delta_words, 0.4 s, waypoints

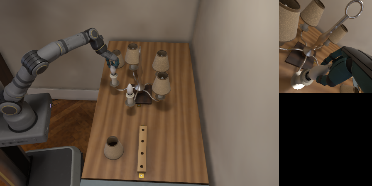R -140 929 996, -2 100 2, 93 2 -37, 13, tips 9 20 105, 17 54 105, 6 37 59. Base. Camera 1165, 0 76 65, 100 -1 0

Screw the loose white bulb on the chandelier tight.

R right 0 tipaway 0 open 2t507497500i495503500m500500500 B500500500
